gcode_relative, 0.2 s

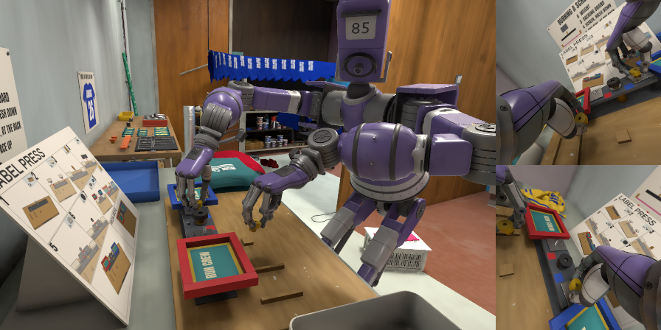R 662 -23 96, -1 1 -100, 90 43 -1, 18, tips 16 26 123, 23 60 125, 6 59 124, -10 40 63. L 598 149 105, 34 -3 -94, -94 -1 -34, 17, tips 15 -30 124, 23 -63 125, 6 -62 125, -10 -43 56. Base. Camera 916 589 390, -53 -80 -29, -84 54 3

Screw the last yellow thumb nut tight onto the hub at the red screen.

T1 G91 G1 X-0.5 Y-0.7 Z-0.2 A-0.3 B-0.2 C-17.6 S1.9
T1 M100 (thumb) 0.6 5.9 -2.1
T1 M100 (index) -0.1 -6.8 -0.9
T1 M100 (middle) -0.6 -7.2 -1.2
T1 M100 (ring) 0.0 0.1 -2.4
T2 G91 G1 X0.0 Y0.0 Z0.0 A0.0 B0.0 C0.0 S2.8
